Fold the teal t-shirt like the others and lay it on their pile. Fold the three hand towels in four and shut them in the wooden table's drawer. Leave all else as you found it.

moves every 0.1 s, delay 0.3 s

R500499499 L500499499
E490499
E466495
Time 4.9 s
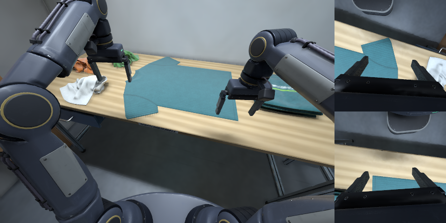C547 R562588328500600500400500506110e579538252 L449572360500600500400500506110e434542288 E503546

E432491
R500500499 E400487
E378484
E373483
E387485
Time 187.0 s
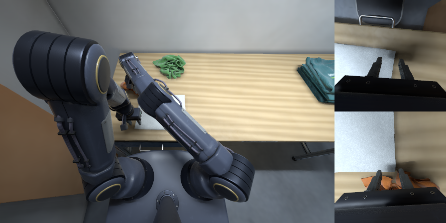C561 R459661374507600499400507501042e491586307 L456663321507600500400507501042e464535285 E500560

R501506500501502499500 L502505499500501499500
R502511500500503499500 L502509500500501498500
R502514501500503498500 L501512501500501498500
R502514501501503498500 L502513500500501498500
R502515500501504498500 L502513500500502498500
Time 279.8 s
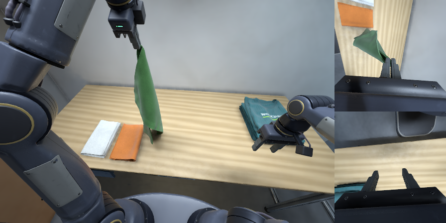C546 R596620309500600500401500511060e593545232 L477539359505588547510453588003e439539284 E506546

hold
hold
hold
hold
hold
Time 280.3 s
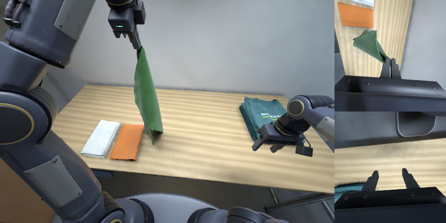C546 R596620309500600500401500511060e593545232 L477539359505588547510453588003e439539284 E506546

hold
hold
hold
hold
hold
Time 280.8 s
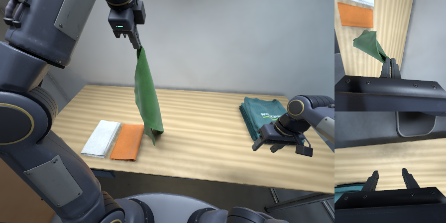C546 R596620309500600500401500511060e593545232 L477539359505588547510453588003e439539284 E506546

hold
hold
hold
hold
hold
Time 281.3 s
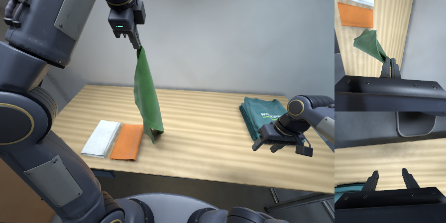C546 R596620309500600500401500511060e593545232 L477539359505588547510453588003e439539284 E506546

hold
hold
hold
hold
hold
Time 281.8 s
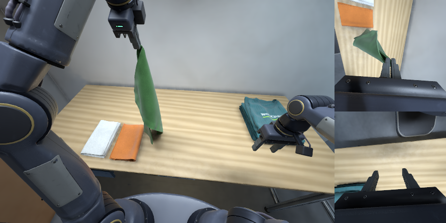C546 R596620309500600500401500511060e593545232 L477539359505588547510453588003e439539284 E506546

hold
hold
hold
hold
hold
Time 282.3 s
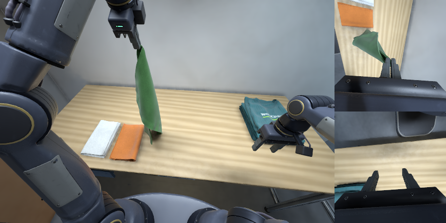C546 R596620309500600500401500511060e593545232 L477539359505588547510453588003e439539284 E506546

hold
hold
hold
hold
hold
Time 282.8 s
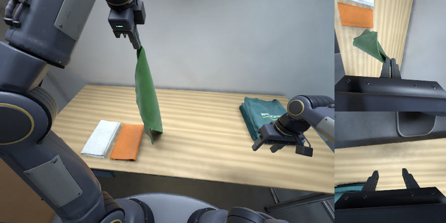C546 R596620309500600500401500511060e593545232 L477539359505588547510453588003e439539284 E506546

hold
hold
hold
R498499499501499500500 L501499498500498499500
R497499500502499501500 L502499498500495497500
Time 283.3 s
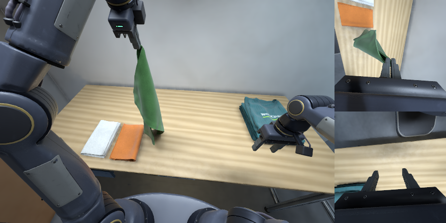C546 R596620309500600500401500511060e593545232 L477539359505588547510453588003e439539284 E506546

R495498500504498501500 L503498498500492495500
R493498500505497501500 L504498498500489494500
R492498500505497501500 L505498498500488493500
R493497501505498502500 L505499498500488493500
R492497501505497502500 L505499499500487492500
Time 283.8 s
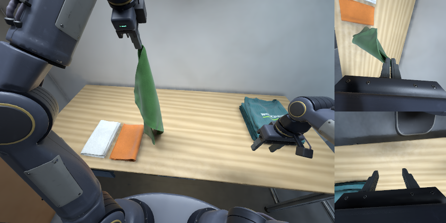C546 R594620309499600504400499509060e596547230 L478539359505588547499453588003e439539284 E506546

R492497500505497501500 L505499498500487492500
R492498500505497501500 L505498498500487493500
R492498501505497502500 L504498498500488493500
R492497501505497502500 L505498498499488493500
R492497501505497502500 L505498498499487492500
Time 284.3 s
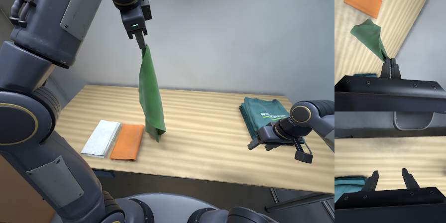C546 R591619310496599512400496504060e600551225 L481538358506588548475455586003e441538284 E506546

R493498500505497501500 L505498498500487493500
R492498500505497501500 L504498498500487493500
R492497500506497502500 L504499498500487493500
R492497501506497502500 L504499498500488493500
R493497501505498501500e508510495 L504498498500488493500
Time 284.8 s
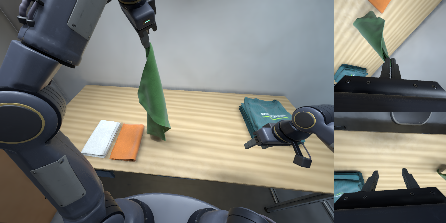C546 R587618311493597522400493497060e604555222 L484538358506587548448461576003e443538284 E506546

R492497501505498501500e508510496 L504498498500487492500
R492497500505497502500e507509495 L505498498500487492500
R492497500505497502500 L505498498500488493500
R492497500505497502500 L505499498500488493500
R492498501505497501500 L504499498500487493500
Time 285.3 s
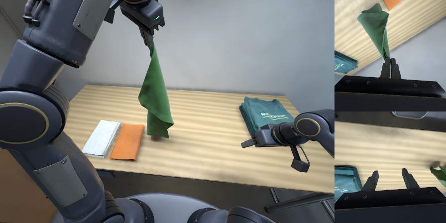C546 R583617312489594531401491492060e608560218 L487537358506587549427471561003e445538284 E506546

R492498501505497501500 L504498498500487493500
R492497501505497502500 L504499498499487493500
R492497500505497502500 L505499498499488492500
R492498501505497501500 L505499498500488492500
R492498501505497501500 L504499498500487493500
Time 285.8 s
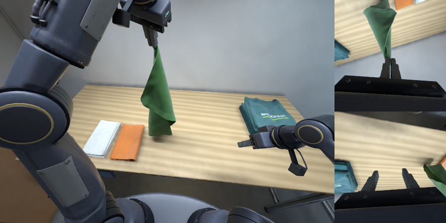C546 R579616313484591538402489485060e610564215 L490537357505586550411481542003e447538284 E506546

R492497501506497502500 L504499498499487493500
R492497500506497502500 L505500499499488492500
R492497500505497502500 L504499498499488493500
R492498501505497501500 L504499498499488493500
R492498501505497501500 L504499498500488493500
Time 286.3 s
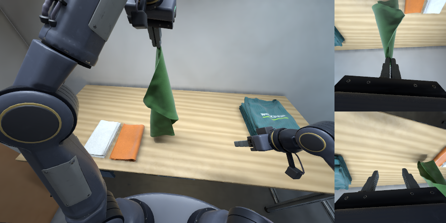C546 R576615314479586546403488479060e612569213 L493537357506587550402495520003e449538285 E506546

R492497501505497502500e506511498 L504500498500487492500
R492497500505497502500e506511499 L504499498499487492500
R492497501505497501500e505508498 L505499499499488493500
R492497501505497501500e505508498 L505499498500488493500
R492497500505497502500 L504499498500487493500
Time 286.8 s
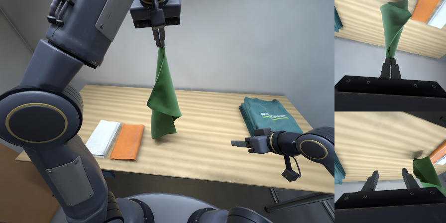C546 R572614315474581553405487472060e615573211 L496537357506586550400509497003e451538285 E506546

R491497500505497502500 L503499498499487492500
R492498501505497501500 L504500498499488492500
R492498501506497501500 L504500498499488492500
R492497500506497502500 L505499498500487493500
R491497500505497502500 L504499499500487493500
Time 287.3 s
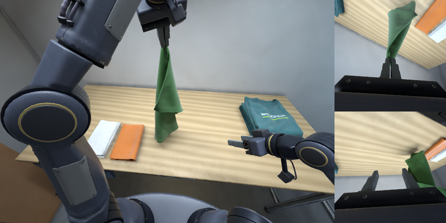C546 R568613316469575558407488466060e617577211 L499537356506587550406521474003e454538285 E506546

R492497501505497501500 L504499499499488493500
R492497501505497501500 L504500498499488492500
R492498501505498502500 L504501498500488493500
R491498500505497502500 L504500498500487493500
R491497500505497501500 L505501498499487492500
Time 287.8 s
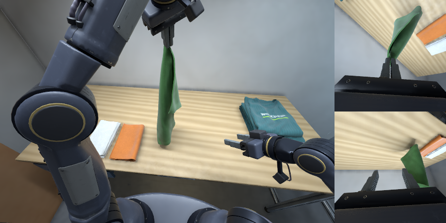C546 R564612316464569563409489460060e619582210 L501537356506587550417532455003e457538286 E506546

R492497501505497501500 L505501499499487492500
R492497501506497502500 L504501498499487493500
R492497501506497502500 L504500498499488493500
R492497501505497502500 L504501498500488492500
R491498501505497501500 L504501499500487492500
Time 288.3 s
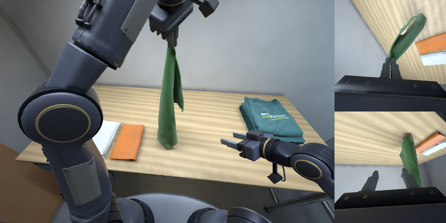C546 R560610317458561567412491454060e621585210 L505538356506586550436542435003e459539285 E506546

R491498500505497501500 L504501498499487493500
R491497500506497502500e505511503 L505501498499488493500
R492497501505497502500e506511504 L504501498500488493500
R492497501505497501500e505509504 L504501498500487492500
R492497501505497501500 L504501498499487492500
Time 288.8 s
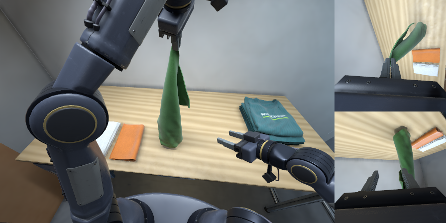C546 R556610318453553570415493448060e623589210 L508539355506587550459547422003e461539285 E506546

R491497501506497502500 L504501499499488493500
R491498500506497502500 L504503499499488493500
R491498500506497501500 L505506498500487493500
R490497501506497501500 L504509498500487492500e492497498
R490496501506497502500 L503511498499488492500
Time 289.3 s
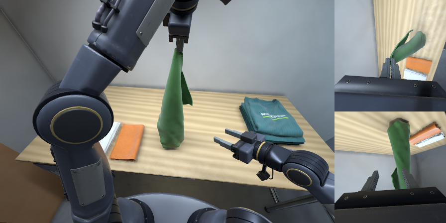C546 R552608319447544573418496443060e625594212 L511540355506587550485550415003e463539285 E506546

R491497501505497502500 L502511498499491494500
R494498500504498501500 L502509498500494496500
hold
R498499499 L499500499500499499500
L498499499
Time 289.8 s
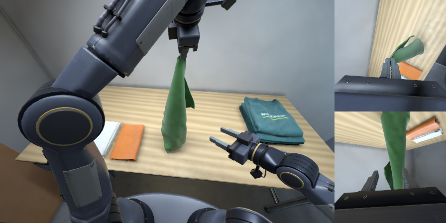C546 R548607320442535574421499438060e627597214 L514546355506587550508549413003e460538284 E506546

hold
hold
hold
hold
hold
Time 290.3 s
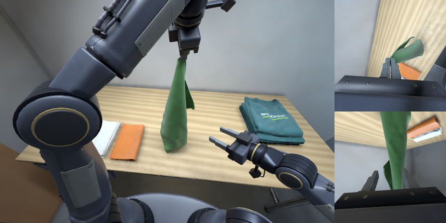C546 R548607320442534574421500438060e628598215 L514546355506586550511549414003e459538283 E506546

hold
hold
R499499499500499500500
hold
hold
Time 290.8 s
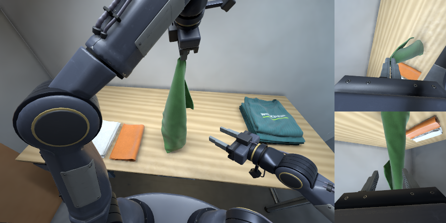C546 R548607320442534574421500438060e628598215 L514546355506586550511549414003e459538283 E506546

hold
hold
hold
hold
hold
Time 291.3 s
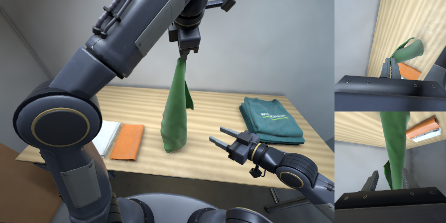C546 R548607320441534573422500437060e628599215 L514546355506586550511549414003e459538283 E506546

hold
hold
hold
hold
hold
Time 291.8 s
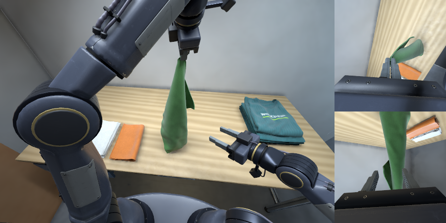C546 R548607320441534573422500437060e628599215 L514546355506586550511549414003e459538283 E506546

hold
hold
hold
hold
hold
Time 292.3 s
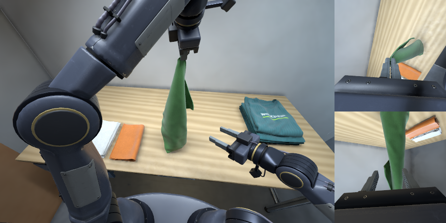C546 R548607320441534573422500437060e628599215 L514546355506586550511549414003e459538283 E506546

hold
hold
hold
hold
hold
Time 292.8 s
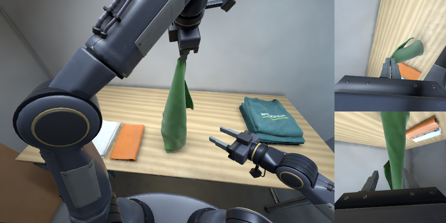C546 R548607320441534573422500437060e628599215 L514546355506586550511549414003e459538283 E506546

hold
hold
hold
hold
hold
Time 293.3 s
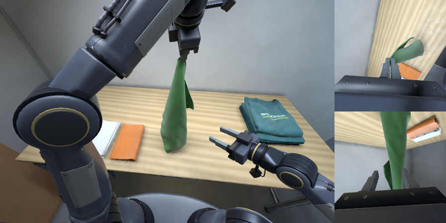C546 R548607320441534573422500437060e628599215 L514546355506586550511549414003e459538283 E506546

hold
hold
hold
hold
hold
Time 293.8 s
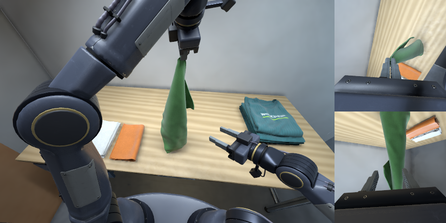C546 R548607320441534573422500437060e628599215 L514546355506586550511549414003e459538283 E506546

hold
hold
hold
hold
R497499503500500500468
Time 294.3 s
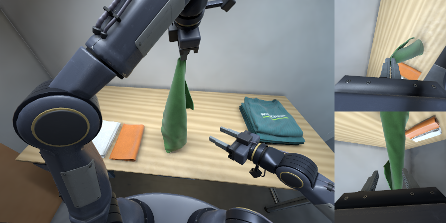C546 R548607320441534573422500437060e628599215 L514546355506586550511549414003e459538283 E506546

R495498508
R492496515
R490494520
R489494522
R489494521
R490494520
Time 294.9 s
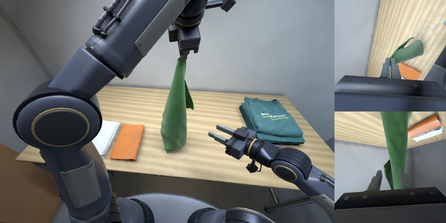C546 R546606325441534573422500437034e628593219 L514546355506586550511549414003e459538284 E506546

R490494521
R490494522
R490494521
R489496520
R488498519
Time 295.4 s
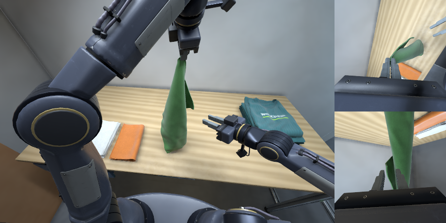C546 R541603338441534573422500437028e625578233 L514546355506586550511549414003e459538283 E506546

R487501519
R486503519
R485505518
R485507517
R485508516
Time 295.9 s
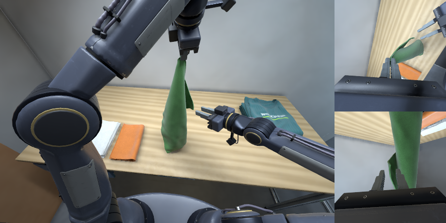C546 R535603349441534573422500437028e619567246 L514546354506586550511549414003e459538283 E506546

R485507516
R488505512
R492503508e495499514
R496502503
hold
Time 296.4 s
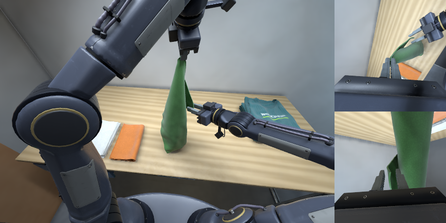C546 R528607359441534573422500437028e608556258 L514546354506586550511549414003e460538283 E506546

hold
hold
hold
hold
hold
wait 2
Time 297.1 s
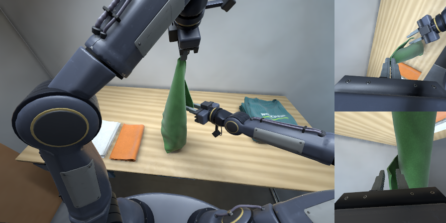C546 R526608360441534573422500437028e606555262 L514546354506586550511549414003e459538283 E506546

hold
hold
R499499499500500500472
hold
hold
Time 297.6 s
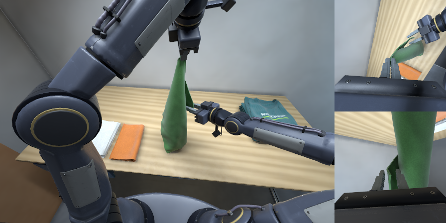C546 R526608360441534573422500437028e606555262 L514546354506586550511549414003e459538283 E506546

hold
hold
hold
hold
hold
hold
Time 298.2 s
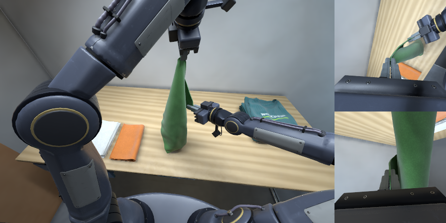C546 R526608360441534573422500437003e606556262 L514546354506586550511549414003e459538283 E506546

hold
hold
hold
hold
hold
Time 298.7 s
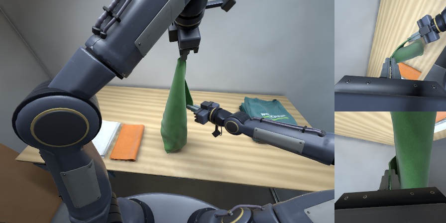C546 R526608360441534573422500437003e606555262 L514546354506586550511549414003e459538283 E506546

hold
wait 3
Re504504502
hold
hold
Re504504502
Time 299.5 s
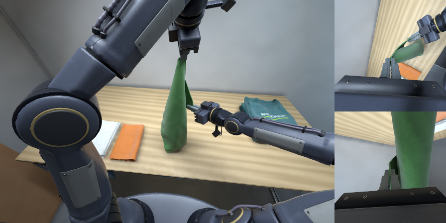C546 R526608360441534573422500437003e606555262 L514546354506586550511549414003e459538283 E506546

hold
hold
R500499499500500499500 L498499499500501501500
R501497498500499498500 L498499499500504503500
R503495498500499497500 L496498499500508505500
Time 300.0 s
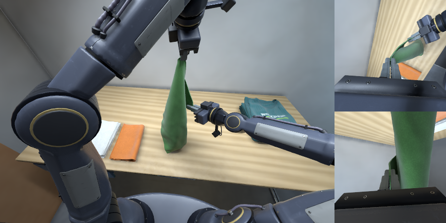C546 R526608360441534573422499437003e608557263 L514546354506586550511549414003e459538283 E506546

R504494497500499495500 L495498499501512506500
R504493497500499494500 L494497499501514507500
R504493496500499495500 L494498499500514508500
R504493496500498495500e493492490 L494498500500514508500
R505494497499498495500e491492490 L494498500500514508500
